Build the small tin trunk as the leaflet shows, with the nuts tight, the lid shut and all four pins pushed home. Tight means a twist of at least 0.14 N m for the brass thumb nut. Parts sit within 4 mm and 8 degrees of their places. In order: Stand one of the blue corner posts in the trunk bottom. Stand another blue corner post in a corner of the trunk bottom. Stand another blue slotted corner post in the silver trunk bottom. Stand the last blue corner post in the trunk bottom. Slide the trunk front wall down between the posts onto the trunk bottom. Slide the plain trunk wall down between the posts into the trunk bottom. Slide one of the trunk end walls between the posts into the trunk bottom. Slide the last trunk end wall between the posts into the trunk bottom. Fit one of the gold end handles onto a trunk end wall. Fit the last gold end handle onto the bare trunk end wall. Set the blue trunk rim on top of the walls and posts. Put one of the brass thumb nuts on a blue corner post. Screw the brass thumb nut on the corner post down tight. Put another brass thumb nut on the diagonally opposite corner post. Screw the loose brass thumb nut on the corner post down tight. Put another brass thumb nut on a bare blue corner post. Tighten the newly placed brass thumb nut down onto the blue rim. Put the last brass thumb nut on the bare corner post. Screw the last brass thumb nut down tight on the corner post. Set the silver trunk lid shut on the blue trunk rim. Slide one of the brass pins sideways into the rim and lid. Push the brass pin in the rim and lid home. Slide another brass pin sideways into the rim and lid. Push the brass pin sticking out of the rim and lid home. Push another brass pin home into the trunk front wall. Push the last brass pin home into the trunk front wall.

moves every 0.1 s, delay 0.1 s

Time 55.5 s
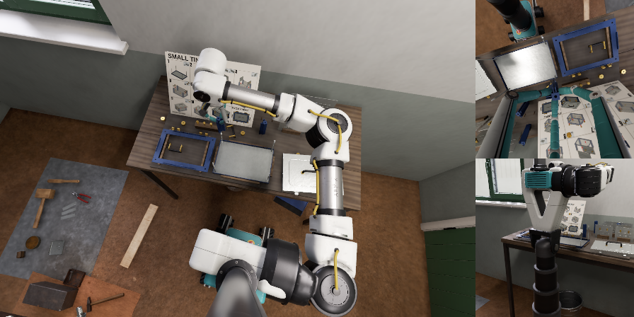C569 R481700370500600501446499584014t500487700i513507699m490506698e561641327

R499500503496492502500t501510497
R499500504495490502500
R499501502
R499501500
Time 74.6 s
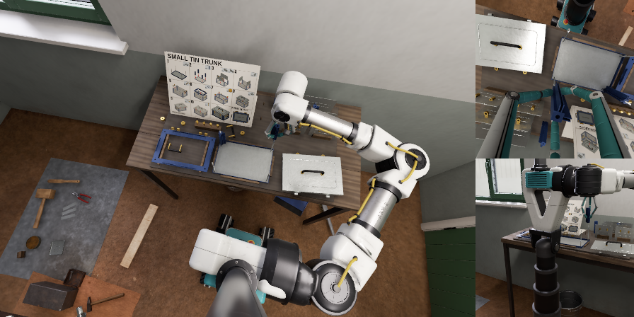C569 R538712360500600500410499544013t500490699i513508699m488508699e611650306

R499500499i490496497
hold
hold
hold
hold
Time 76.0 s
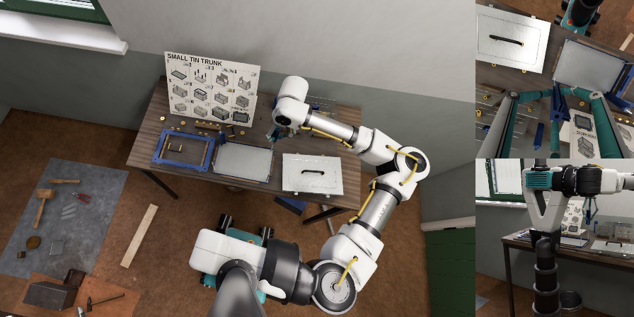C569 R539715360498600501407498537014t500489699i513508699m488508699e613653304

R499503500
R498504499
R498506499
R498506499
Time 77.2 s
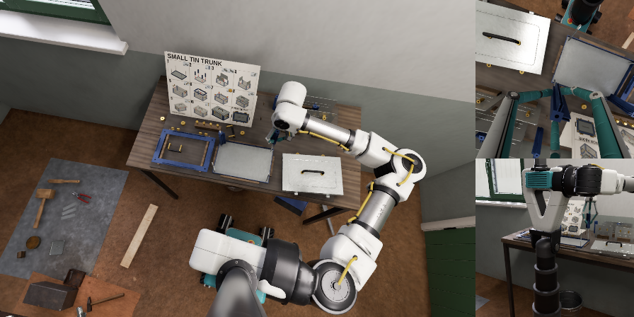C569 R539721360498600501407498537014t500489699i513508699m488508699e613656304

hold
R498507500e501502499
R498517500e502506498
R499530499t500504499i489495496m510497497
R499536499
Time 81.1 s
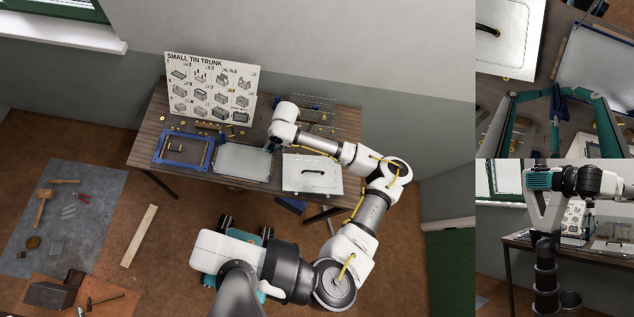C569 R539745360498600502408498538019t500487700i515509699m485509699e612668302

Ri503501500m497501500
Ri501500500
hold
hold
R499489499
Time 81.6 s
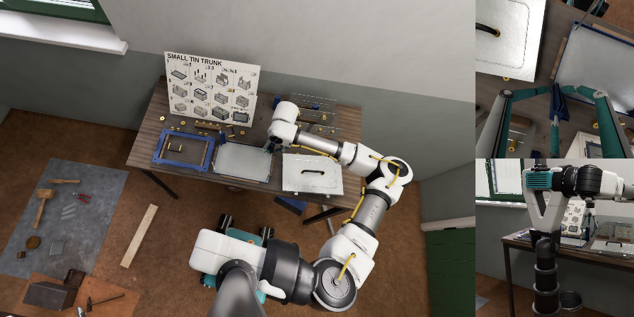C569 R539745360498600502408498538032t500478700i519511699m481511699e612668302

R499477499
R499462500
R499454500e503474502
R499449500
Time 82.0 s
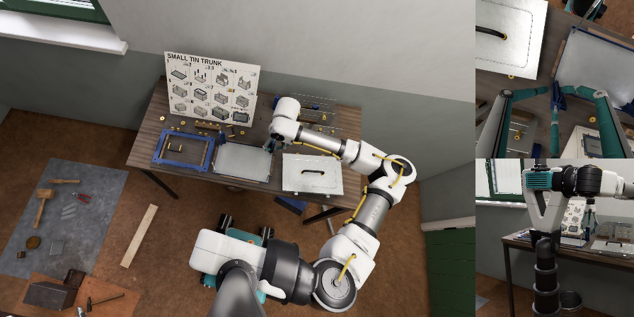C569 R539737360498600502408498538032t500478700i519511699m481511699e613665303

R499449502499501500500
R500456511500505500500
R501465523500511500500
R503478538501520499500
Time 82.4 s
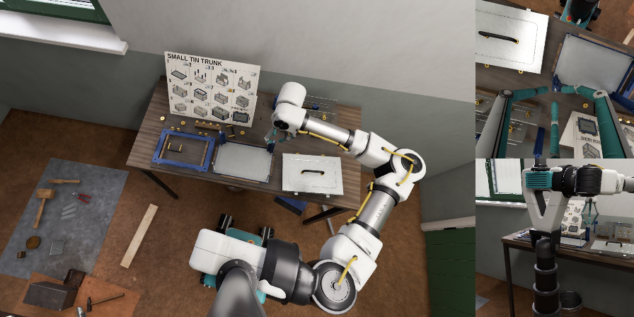C569 R539721362498600502409497541032t500478700i519511699m481511699e613656304

R503486548501528500500
R504494552502535500500
R504498551502538500500
R504500549503539500500e476498516
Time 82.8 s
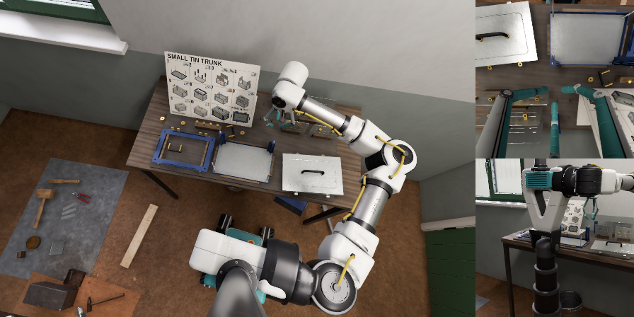C569 R541716378499600503428497569032t500478700i519511699m481511699e606653309

R504501547503539500500e475499515
R504501547504539501500e474497516
R504501548504540501500
R505501551504539501500
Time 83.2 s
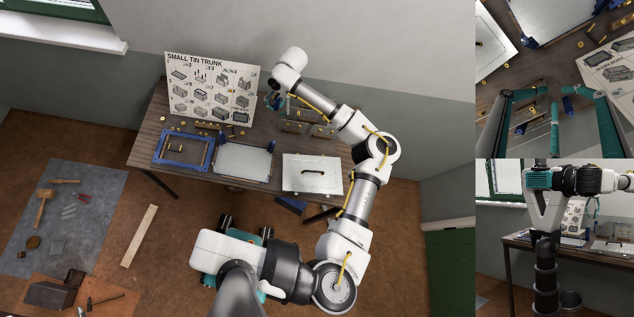C569 R543717395500600506468495595032t500478700i519511699m481511699e597652315

R505501552504537501500
R504504549504530501500
R503507543503523501500
R502511529502514501500
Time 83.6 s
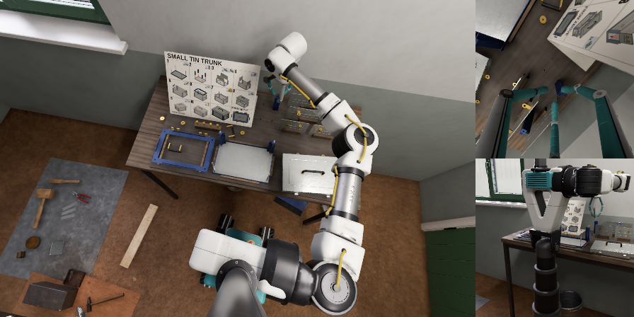C569 R545718413502600509510491599032t500478700i519511699m481511699e583652322

R501513517502508500500
R500510506
R500505501
hold
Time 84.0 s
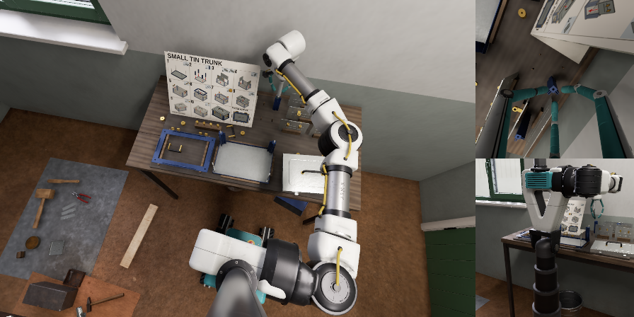C569 R546722419502600510520490598032t500478700i519511699m481511699e573654324

hold
hold
R499509498500501500500
R499520498500502500500
R499534498500503500500e496517499
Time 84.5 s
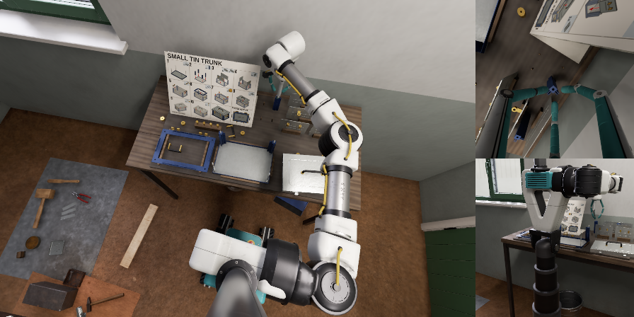C569 R546723420502599510520490597032t500478700i519511699m481511699e574654324

R499541499500503500500e493518500
R499543499
R498540499
R498532499
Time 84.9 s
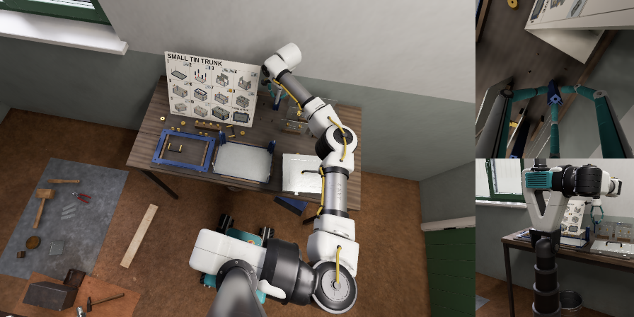C569 R546737420502600510523490597032t500478700i519511699m481511699e573661324

R498523499
R499513498
hold
hold
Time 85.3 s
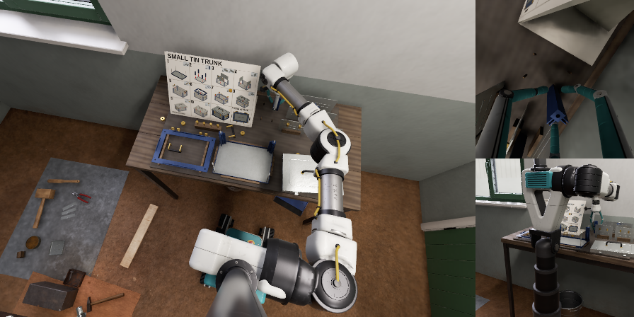C569 R546747419502600510523490597032t500478700i519511699m481511699e571666324

hold
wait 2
Rt500505500i496498500m504498500
hold
Rt500505500i496498500m504498500
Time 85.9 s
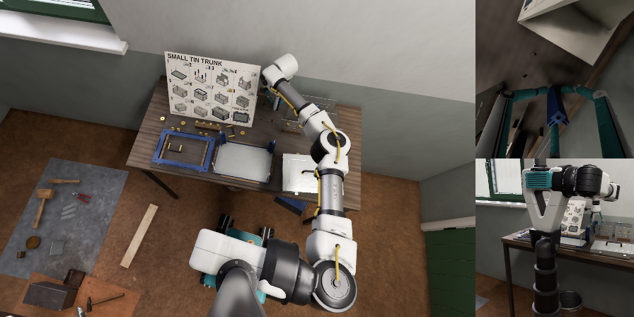C569 R546747419502599510523490597027t500480700i518510699m483510699e571666324

Rt500505500i496498500m504498500
Rt500505500i496498500m504498500
Rt500505500i496497500m504498500
Rt500500499i496497500m499500500
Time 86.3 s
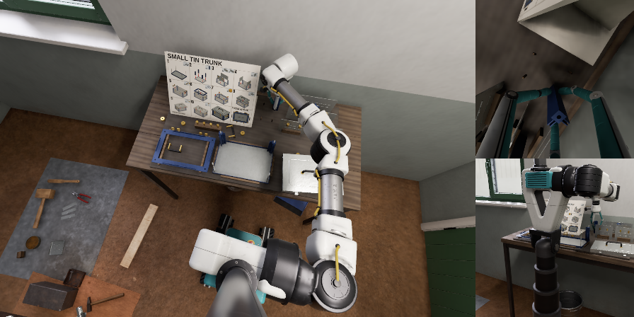C569 R546747419502599510523490597017t500486700i512508699m486509700e571666324

Rt500502500i500499500m501499500
Rt500506498i495497498m507495498
Rt500509497i492496496m511493496
hold
Rt500507498i492496497
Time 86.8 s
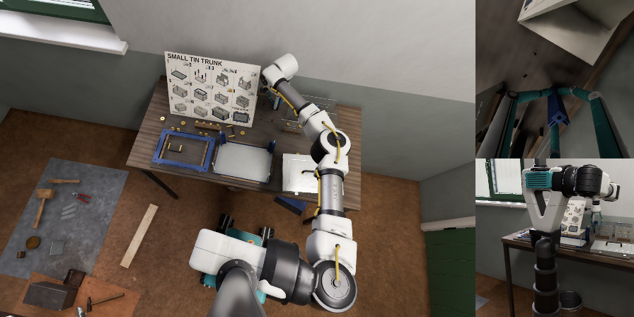C569 R546747419502599510523490597015t500488699i511506699m486508700e571666324

hold
Ri492496497m511493496
Ri491496497
hold
R499493499t500508498
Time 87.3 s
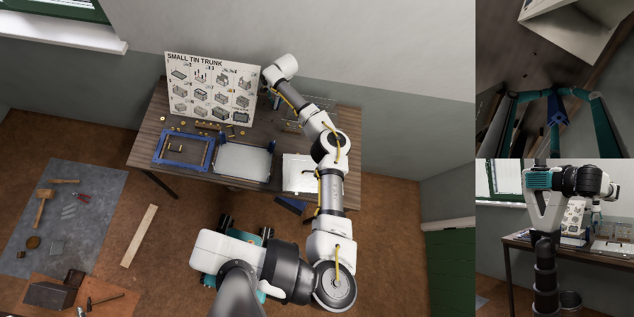C569 R546747419502599510523490597014t500488699i511506699m487508700e571666324

R499482499m512493496
R499468498i490496497m512492495
R498456496500499500500t500508497
R497449489500496500500
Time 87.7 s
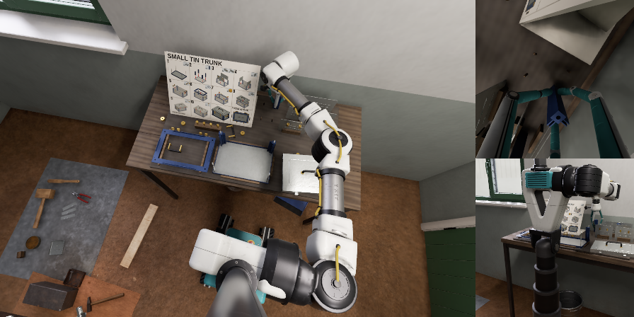C569 R546742419502599510523490597014t500488699i511507699m487509700e572664324

R496447480500493500500t500509497i489495496m513491495e527476495
R495449469499488500500e536475490
R494454457499483499500m513492495
R492463447498476499500
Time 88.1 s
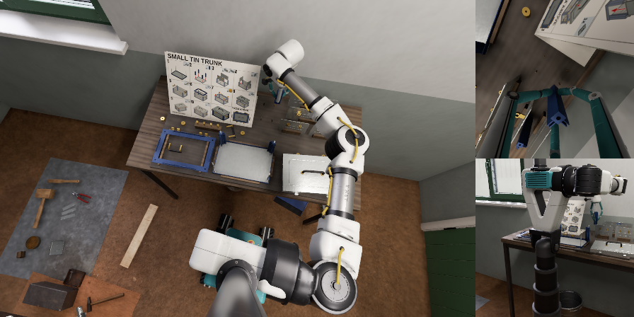C569 R545725414502599510516490598014t500488699i511507699m487508700e582656322

R491471440497470499500
R490478438497465500500
R489483437497462500500e537496478
R490487438497460500500e533496479
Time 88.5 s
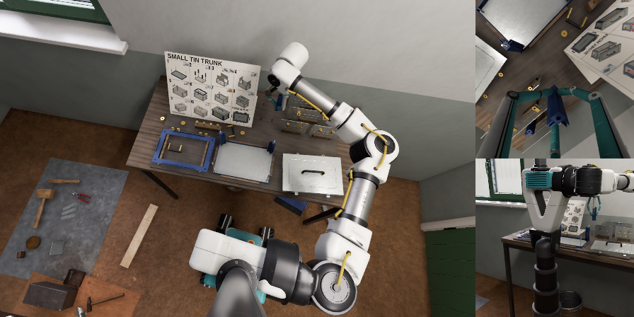C569 R542714395500600509483491598014t500488699i511507699m487509700e597652315

R490490439498459500500e529497480
R490492440498458500500e527500480
R490492441498458501500e524501481
R490492440498459501500e524501480
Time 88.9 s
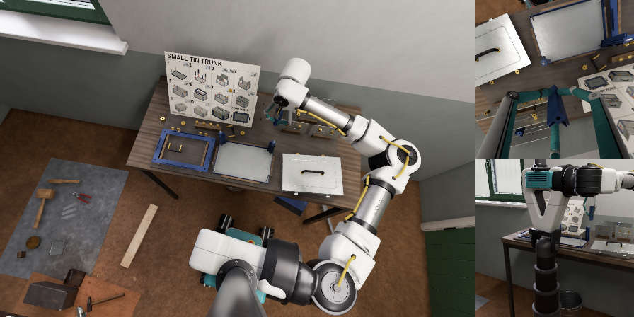C569 R539710374496600507439493579014t500488699i511507699m487509700e608651308

R489491440499459501500i488496496e523500480
R489491438500460501500
R489491436500461501500
R489492435500464502500
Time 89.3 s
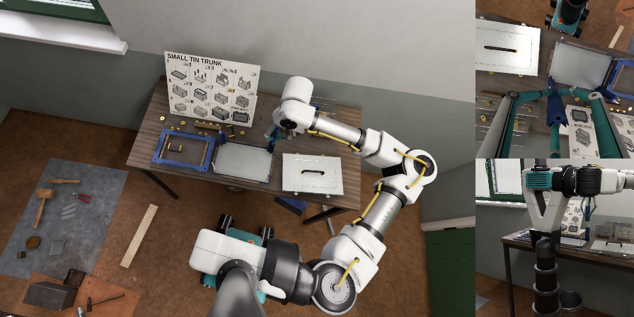C569 R536707353493600504409492540014t500488699i510507699m487509700e616651301

R490496436499469502500
R491503444500476501500
R492512455499483501500i491494496m513490494
R493518469499489500500t499506498i493495497m511491495
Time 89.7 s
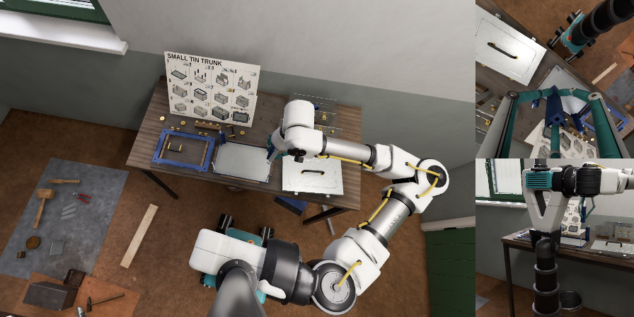C569 R532706331490600501401490502014t500488699i509508699m487509700e622651295

R496520483t499505499i495497498m510493496
R498516493
Rm510493496
Rm511492496
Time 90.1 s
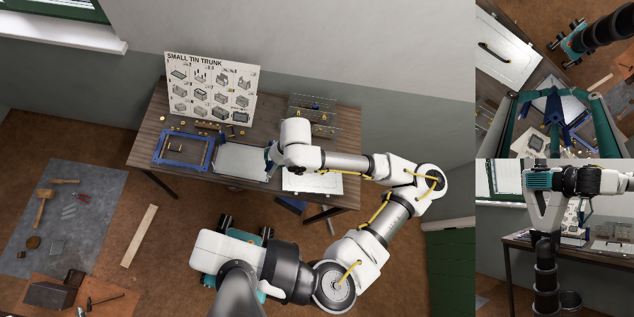C569 R531712323490600500401490493014t500487700i510507699m487508699e623656294

R498499500
hold
hold
hold
Rt499507498i496497499
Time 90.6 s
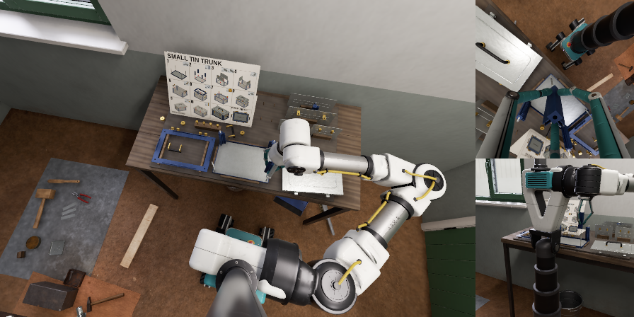C569 R531713323490600499401490493014t500487700i510507699m487508699e623656294

hold
hold
R498499499501496498500
R497500499503490495500
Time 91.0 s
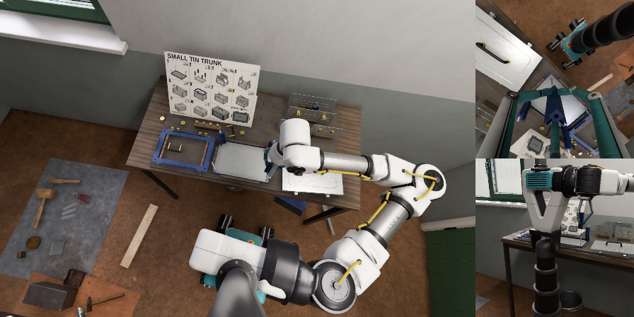C569 R531713323490600499401490493014t500487700i511507699m487508699e623656294

R497501499504488493500
R497502499
R498502499
R499502499500499499500
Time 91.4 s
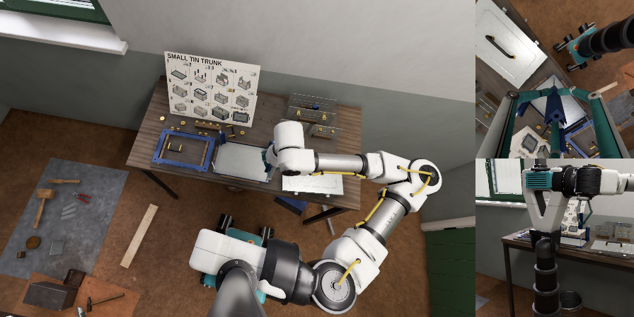C569 R531714323496600502402497481014t500487700i511507699m487508699e621655297

R500502499
R499502499
R499503499
R499503499
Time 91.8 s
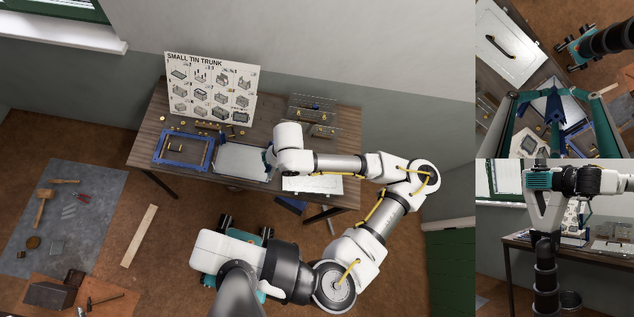C569 R531715323497600502402497481014t500487700i511507699m487508699e620656297

R499504499
R498505500
R498506499
R498506499t499507497m509491496
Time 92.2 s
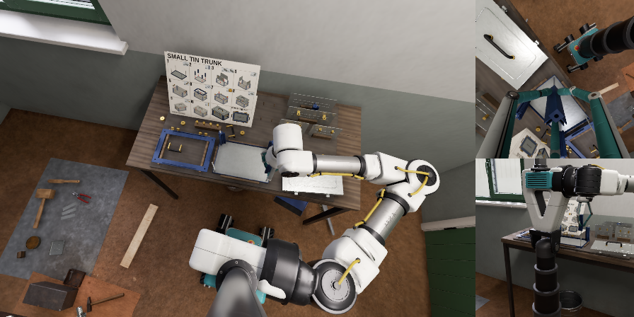C569 R531717323497600502402497481014t500487700i511507699m487508699e620657297

R499506499
R499506499
R498506499
R498506499
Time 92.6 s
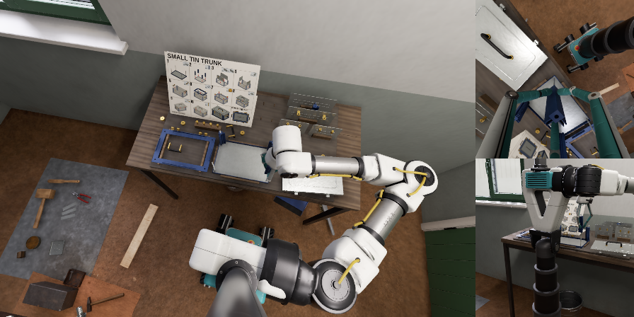C569 R531720323497600502402497481014t500487699i510507699m487508699e620659297

R499498499t499508498i495497498
R499497499i494497498m510491496
Rt499508498
hold
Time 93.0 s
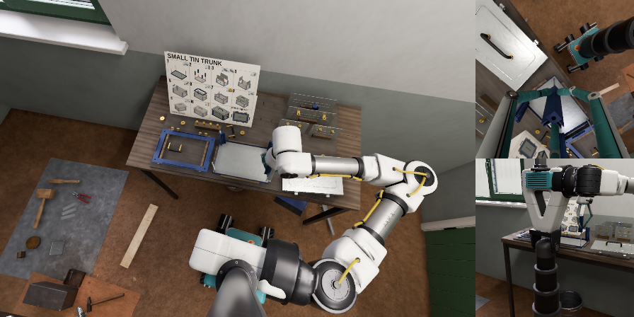C569 R531720323497600502402497481014t500487699i510506699m487508699e620659296

hold
hold
R499499501
R499500502t499509497
R498500502t499509497
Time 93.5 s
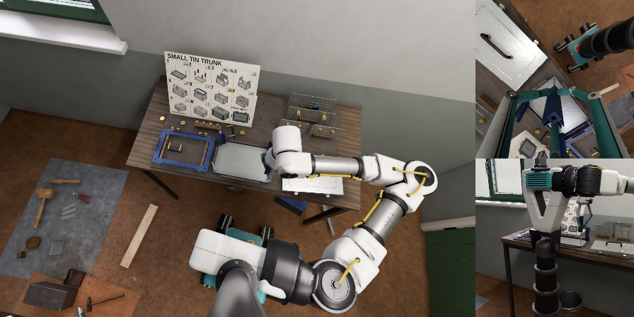C569 R531720323497600502402497481014t500487699i510506699m487508699e620659297

R496500500t499509497m511490495
R495500498t499509497i494496497
R496500496
R498500496
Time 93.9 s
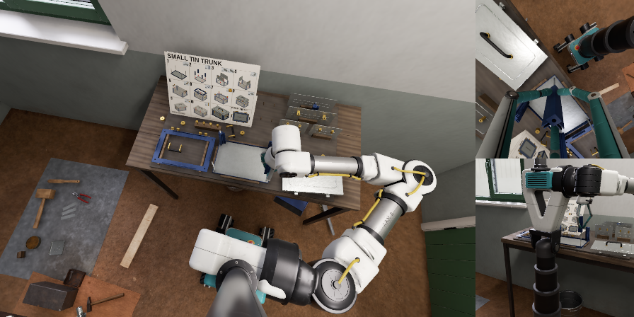C569 R531720324497600502402497481014t500487699i510506699m487508699e620659297

R500500496
R502500497
R503500498
R502500501t499509497i494497498
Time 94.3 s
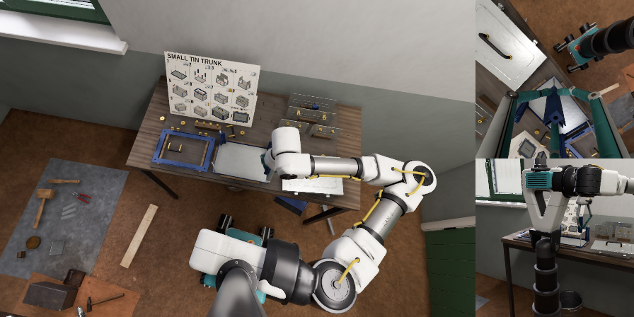C569 R531720322497600502402497481013t500487699i510506699m487508699e620659297

R501500502t499510497
R499501502t499510497m512489495
R497503500t499510497i493497498
R496510499
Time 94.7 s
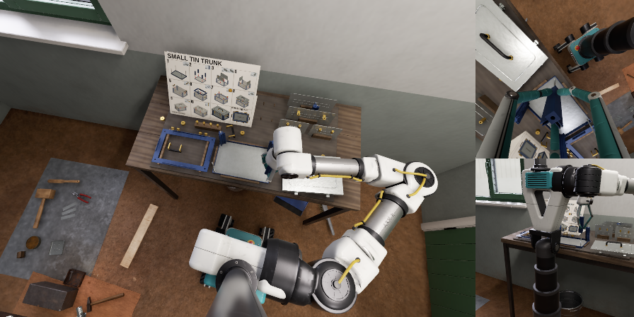C569 R532721323497600502402497481013t500488699i510506699m487508699e621660296

R496519499
R498530499
R498536500
R498538499
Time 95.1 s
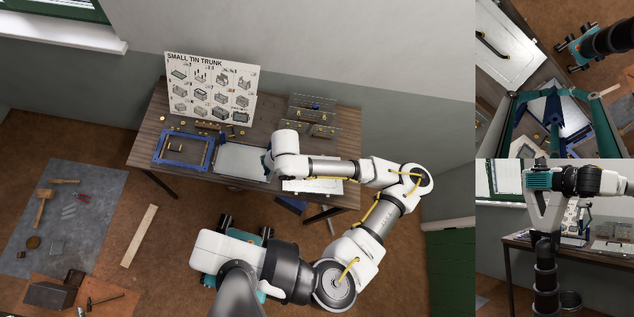C569 R531727323497600502402497481013t500487699i509506699m486508699e620664296

R498535499t499508497i496497498m511490495
R499528500501500500500
R499521500
R499511499
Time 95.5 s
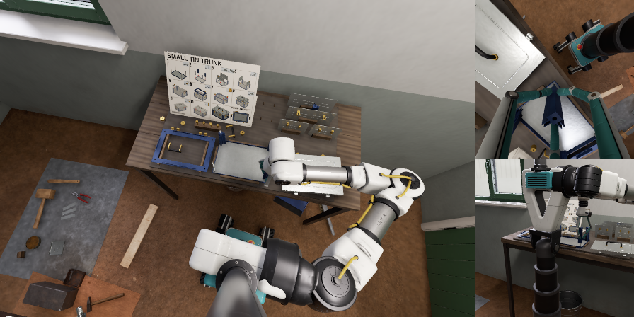C569 R531739323497600502402497481014t500487699i510506699m487507699e620672294

hold
R498500499
hold
Rt499509497i494497498m512490495
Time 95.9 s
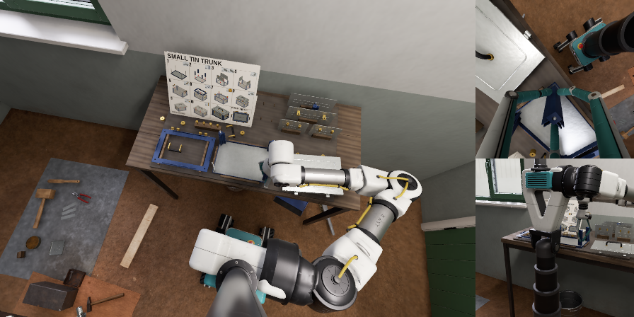C569 R531742323497600502402497481014t500487699i510506699m487507699e620674293

hold
R499500499500498500500
R499502499501496500500
R499504499501496500500
R499506499
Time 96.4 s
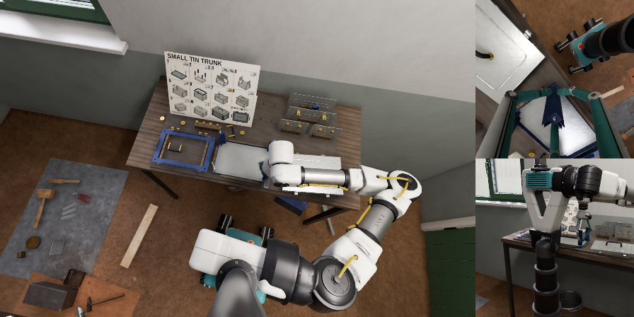C569 R531743323497600503402497479014t500487699i510506699m487507699e620674293

R499506499
R499506500
hold
hold
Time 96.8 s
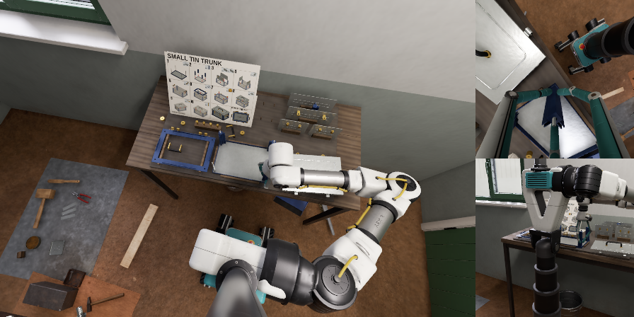C569 R531745323496600503403497477014t500487699i510506699m487508699e620675292

hold
R499499499
hold
hold
hold
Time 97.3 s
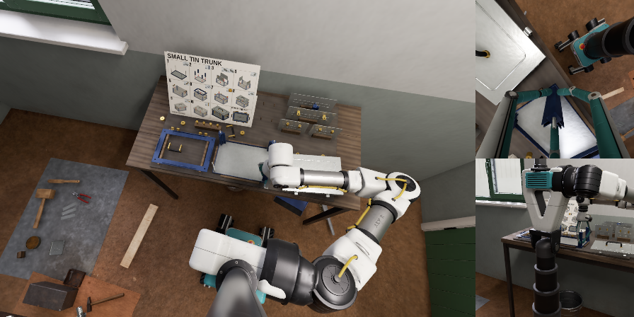C569 R531746323496600503403497477014t500487699i510506699m487508699e620676292

Rt500505498i497499499m506494497
Rt500499500i500500501m500500501
Ri501500500m499500500
Rt500498500i502501500m499501500
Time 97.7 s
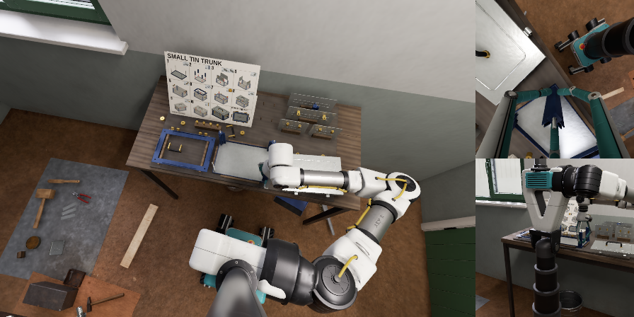C569 R531746323496600503403497477016t500486699i510506699m485508700e620676292

Rt500498500i502501499m499501499
Rt500497500i503502500m498501500
Rt500494500i507504500m495503500
Rt500494500m496502500
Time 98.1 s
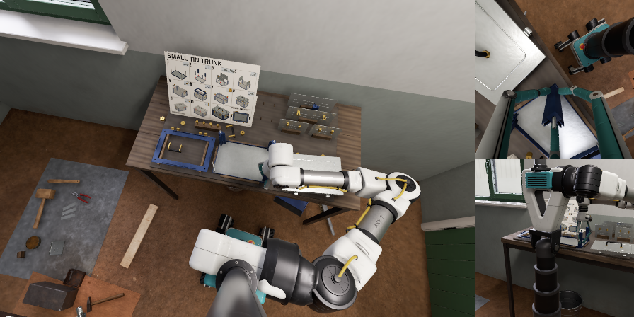C569 R531746323496600503403497477022t500483699i513508699m484509700e620676292

Rm498501500
Ri502501501
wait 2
R499489499t500496500i503502500m497502500
R499478499
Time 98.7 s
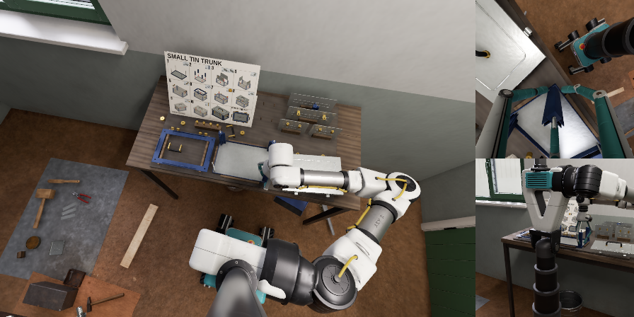C569 R531746323496600503403497477032t500478699i519511700m481511700e620676292

R499463500
R498454500
R499446501
R500443502
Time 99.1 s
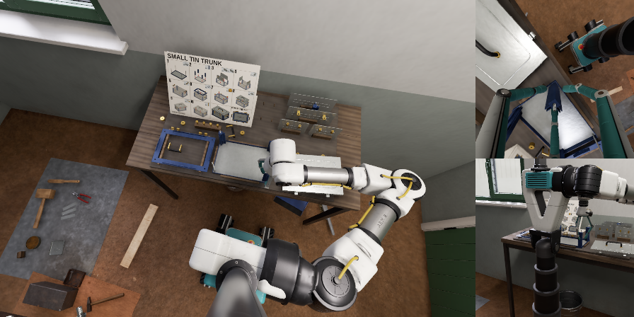C569 R531735323496600503403497477039t500474699i522513700m478513700e621670294

R506447509499502500500
R512455519499504500500
R521467532499507500500e508476493
R528478542499510499500
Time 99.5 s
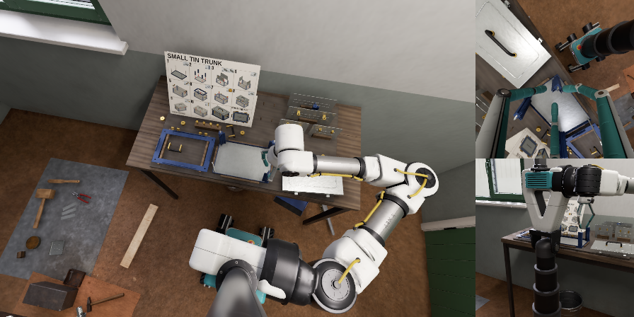C569 R533717326496600503402497479039t500474699i522513700m478513700e622658296

R534488549499513499500
R535496551499515499500
R536501552499517500500
R536504552500519500500
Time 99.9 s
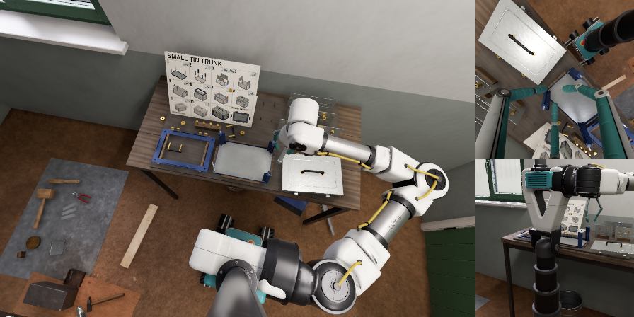C569 R544712342497600502400497493039t500474699i522513700m478513700e623654294

R536505552500520499500
R535505552500520499500
R535505553500520499500
R535504553500521499500e490498511
